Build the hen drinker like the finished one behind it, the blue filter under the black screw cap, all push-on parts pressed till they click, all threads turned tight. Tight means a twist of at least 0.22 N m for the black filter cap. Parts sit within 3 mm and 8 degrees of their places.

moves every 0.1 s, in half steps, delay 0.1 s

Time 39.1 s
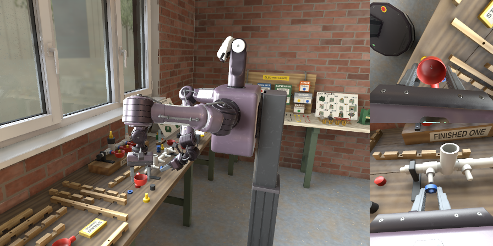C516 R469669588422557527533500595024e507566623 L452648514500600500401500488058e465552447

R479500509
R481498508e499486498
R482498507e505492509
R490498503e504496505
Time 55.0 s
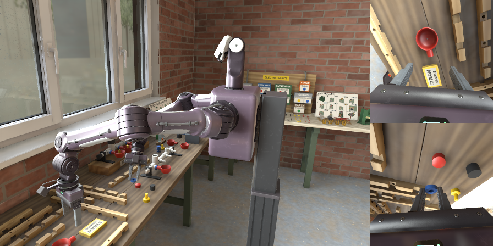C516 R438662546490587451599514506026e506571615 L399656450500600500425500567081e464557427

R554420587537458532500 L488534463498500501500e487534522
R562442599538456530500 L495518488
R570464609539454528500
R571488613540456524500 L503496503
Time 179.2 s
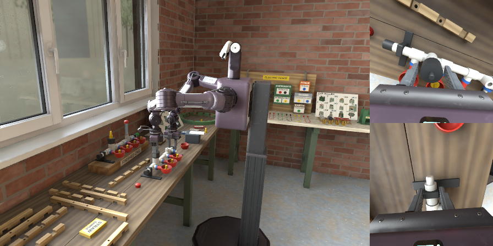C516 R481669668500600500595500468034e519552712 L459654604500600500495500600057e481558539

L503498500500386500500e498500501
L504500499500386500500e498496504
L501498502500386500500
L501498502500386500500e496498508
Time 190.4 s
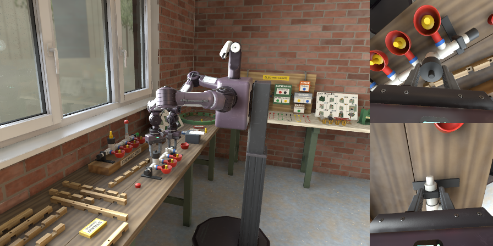C516 R481669668500600500595500468034e519552712 L459655605500600499407500464045e481556540

L502500499501608502500
L502500499500608500500e499482506
L500500497500608500500
L500500497500610500500e499482511
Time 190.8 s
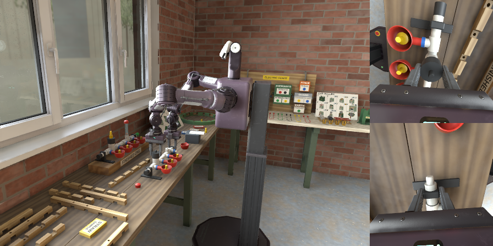C516 R481669668500600500595500468034e519552712 L460655605500600499407500536045e481553541

L499500498500604500500
L499500498500576500500
L499500498500550500500
L499500498500540500500e498492510
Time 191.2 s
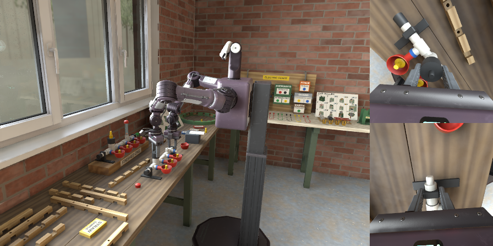C516 R481669668500600500595500468034e519552712 L460655604500600500455500589045e481550543

L499500498500536500500
L499500498500534500500
L500500500500540500500e498504501
L500500500500566500500
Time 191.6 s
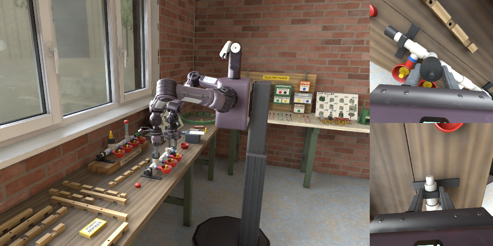C516 R481669668500600500595500468034e519552712 L460655604500600500482500598045e481548543

L498500501500594500500e497504505
L498502501500606500500e497510500
L498502501500608500500
L498502501500608500500e497506505
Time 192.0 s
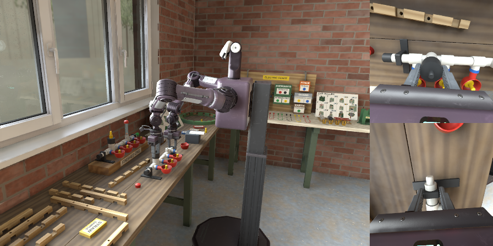C516 R481669668500600500595500468034e519552712 L460655604500600500546500589045e481549543

L498500501500608500500
L500502503500608500500e497504505
L500502503500608500500
L500500503500610500500
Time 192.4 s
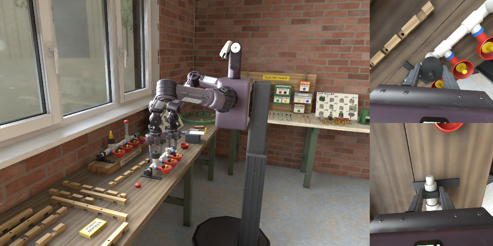C516 R481669668500600500595500468034e519552712 L460655604500600500597500526045e481549543

L501500502500610500500e497508505
L501500502500610500500
L501500502500602500500
L503500503500570500500
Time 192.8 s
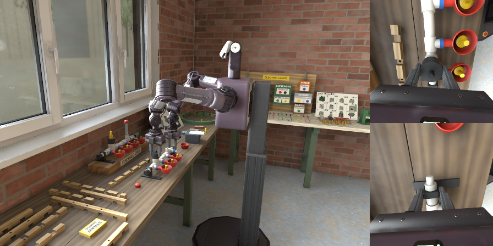C516 R481669668500600500595500468034e519552712 L459655604500600500584500445045e481548543

L503500503500538500500
L503500503500524500500
L503500500500520500500
L503500500500520500500
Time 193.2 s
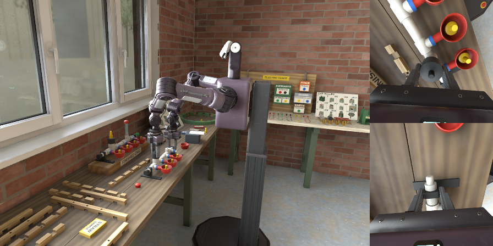C516 R481669668500600500595500468034e519552712 L459655604500600500557500418045e481547544

L503500500500518500500
L503500500500510500500
hold
hold
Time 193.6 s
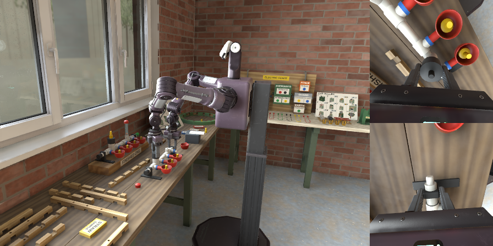C516 R481669668500600500595500468034e519552712 L459655604500600500546500411045e481546544

L503500500500500500512
hold
hold
hold
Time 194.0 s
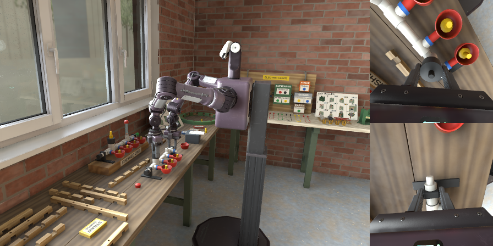C516 R481669668500600500595500468034e519552712 L459655604500600500546500411045e481546544

hold
hold
L501498502500474500500
L503496503500428500500
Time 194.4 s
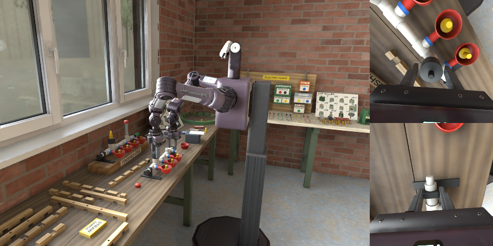C516 R481669668500600500595500468034e519552712 L459655604501600500546500411057e481546544

L503496500498396501500
L503498500498388501500
L503498500500386500500e499518493
L503498500500386500500
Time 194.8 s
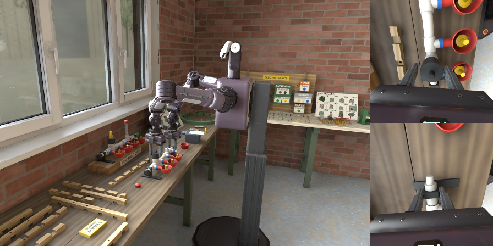C516 R481669668500600500595500468034e519552712 L459655604500600500592500461057e481550542

L501498502501388502500
L502500499500386500500
L503498500500386500500e497516503
L503498500498388501500
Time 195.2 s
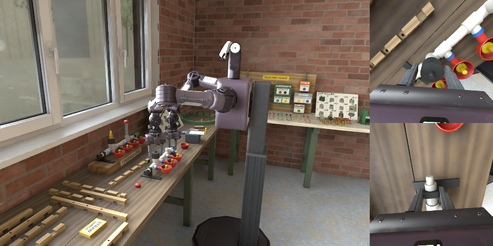C516 R481669668500600500595500468034e519552712 L459655604500600500583499555057e481555540

L503498500500386500500
L503498500500386500500
L502498499500388500500e498514504
L501500502500386500500
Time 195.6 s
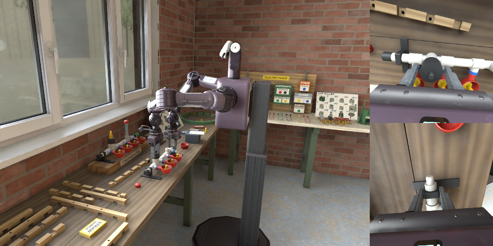C516 R481669668500600500595500468034e519552712 L459655604500600500522500598057e481559539

L503498500500386500500
L503498500500388500500e498498507
L503498500498388501500
L503498503498386501500e497504503
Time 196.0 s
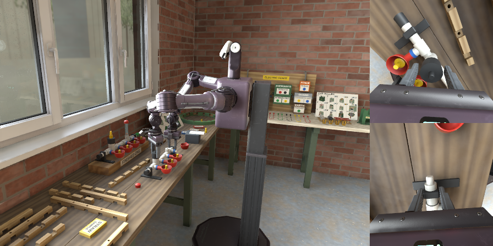C516 R481669668500600500595500468034e519552712 L459655604500600500439500579057e481560538

L504500502500386500500e496492508
L503498500500386500500e496482511
L503498500500388500500e498490504
L503498500500388500500
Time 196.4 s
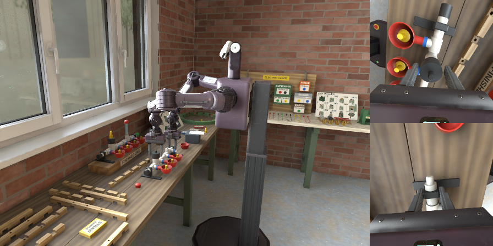C516 R481669668500600500595500468034e519552712 L459655604500600500400500504057e481559539

L500498500500386500500e498500501
L502498499500386500500e498492504
L503498500500386500500
L504498502500386500500
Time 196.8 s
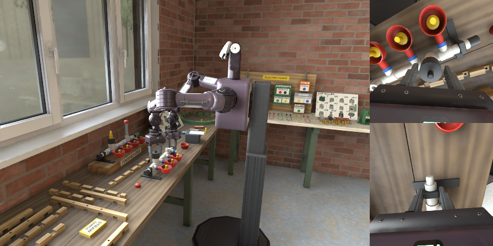C516 R481669668500600500595500468034e519552712 L459655604500600500433500426057e481558539

L503500500500414500460
L501498502500460500460
L503498500500490500460
L503498500
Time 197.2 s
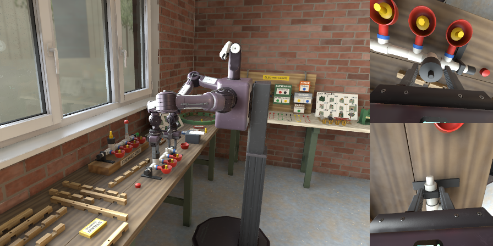C516 R481669668500600500595500468034e519552712 L459655604500600500488500401057e481562538

L503498500500500500460
L502498499500500500490
L502498499500500500490
L502498499500500500490
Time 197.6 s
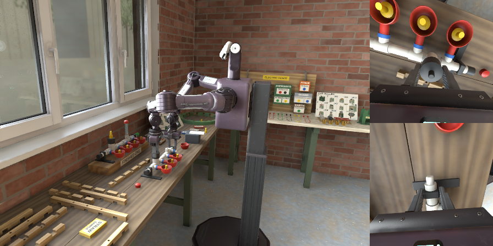C516 R481669668500600500595500468034e519552712 L459655604500600500488500401046e481562538

hold
hold
hold
hold
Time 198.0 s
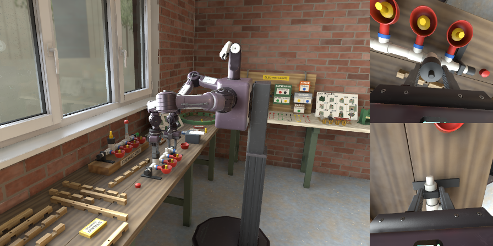C516 R481669668500600500595500468034e519552712 L459655604500600500488500401046e481562538

L503500500500546500500e496488508
L503500500500590500500
L503500500500592500500
L502500499500576500500
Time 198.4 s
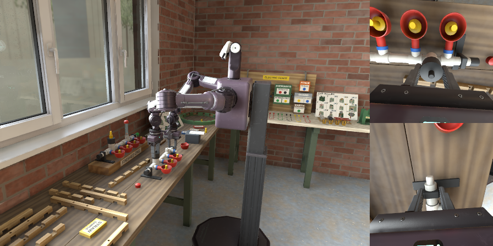C516 R481669668500600500595500468034e519552712 L459655604500600500455500410046e481560539

L502500499500570500500e498486507
L502500499500564500500
L502500499500548500500
L502500499500532500500
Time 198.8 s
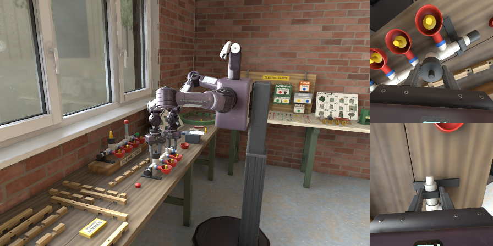C516 R481669668500600500595500468034e519552712 L459655604500600500415500447046e481557540

L502500499500524500500
L502500499500522500500
L502500499500520500500
L502500499500524500500
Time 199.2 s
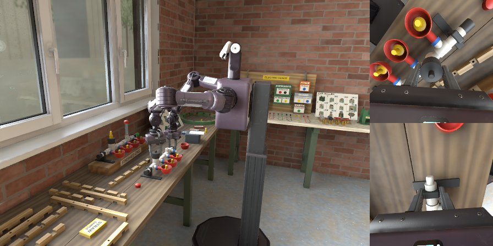C516 R481669668500600500595500468034e519552712 L459655604500600500406500467046e481557540

L502500499500542500500
L502500499500558500500e498486507
L502500499500566500500
L502500499500568500500
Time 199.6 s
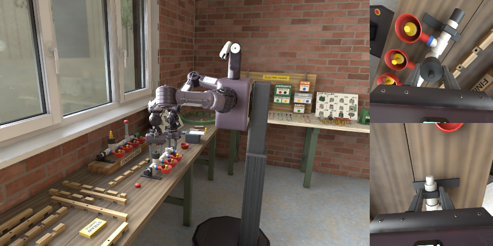C516 R481669668500600500595500468034e519552712 L460655604500600500400500497046e481555541

L502500499500568500500
L502500499500568500500
L502500499500568500500e498486510
L502500499500564500500
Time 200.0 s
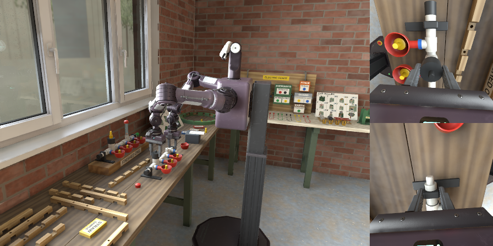C516 R481669668500600500595500468034e519552712 L460655604500600500415500553046e481552542

L503498500500484500500
hold
hold
hold
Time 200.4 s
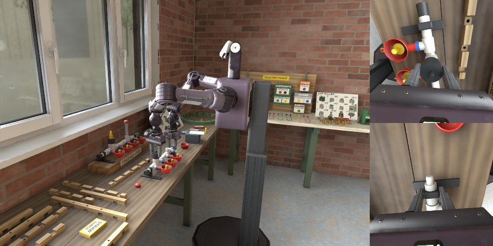C516 R481669668500600500595500468034e519552712 L460655604500600500416500554046e481552542

hold
L501498502500504500500
L501498502500512500500
L501498502500520500500
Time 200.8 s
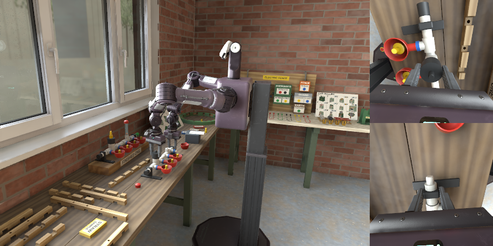C516 R481669668500600500595500468034e519552712 L460655604500600500416500554046e481552542

L501498502500520500500
L501498502500514500500
L504498502
hold
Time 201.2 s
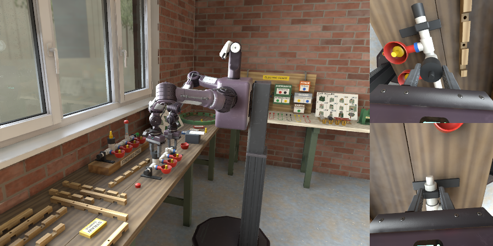C516 R481669668500600500595500467034e519552712 L459655604500600500421500562046e481552542

hold
R503498500500500500522 L504498502500504500516
hold
hold
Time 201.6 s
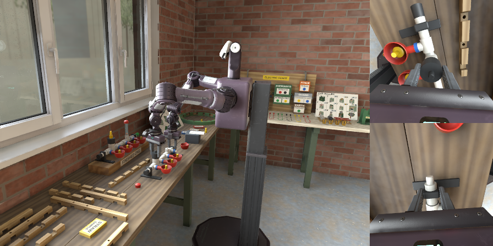C516 R481669668500600500595500467034e519552712 L459655604500600500422500563046e481552542

hold
hold
R501500502
L503486500
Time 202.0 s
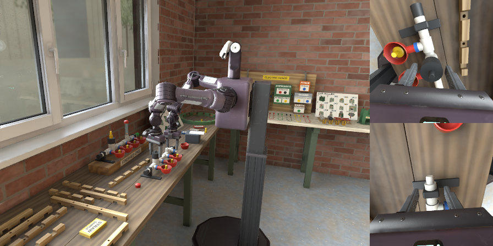C516 R481669668500600500595500467056e519552712 L460655604500600500423500563062e481552542

L502462499
L503450500
L503456500
R503480500 L503458510503494497460
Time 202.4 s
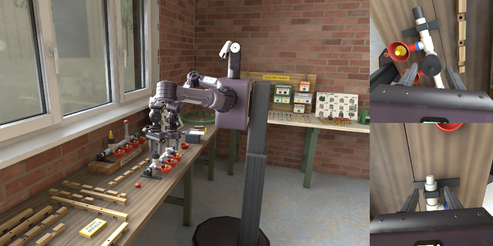C516 R481669668500600500595500467056e519552712 L460648604500600500423500564062e482549540

R501448502 L503452531510484497460
R505436506500482500500 L503464563516476494460e494494521
R516450516500450500500 L504494601518472490500e478506552
R520468525500426500526e520472517 L504530614519470489500
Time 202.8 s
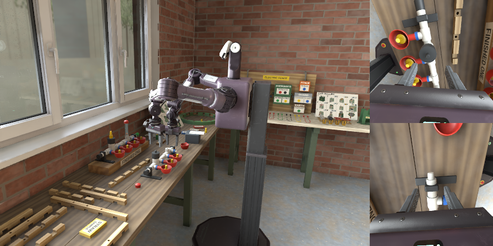C516 R481660668500600500596500473056e521546714 L460640611502600507416498555062e482547541

R520478527500414500500e520486525 L504566596519470489460
R520482527500410500500e520488525 L503574563516476492466
R522484526500410500500e523494528 L503560534512482493500
R523484525500410500500e522498526 L503534516507490496500
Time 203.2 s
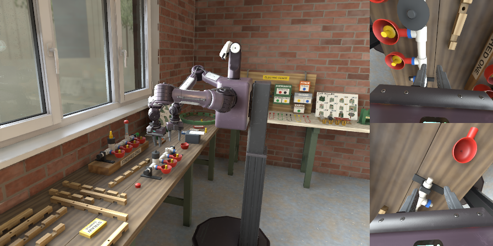C516 R486655674500600500594500534060e527541719 L460651632508597521407500536022e477556551

R525490526500408500500e521504529 L504514505
R523494530500408500500e524514535
R524496532500410500500e524516532
R523500530500410500500e523506525
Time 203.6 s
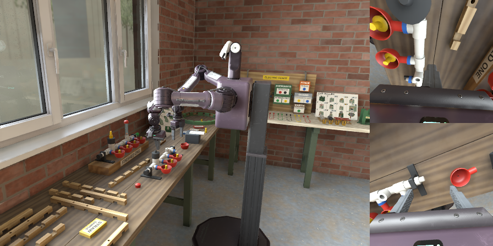C516 R490652680500600500549500587082e533542726 L461656634509597524405501531000e477559552

R524502529500408500500e523512525
R523504528502408499500e522516526 L502498499
R522508526500410500500e520522525
R520514525500410500500e519522523
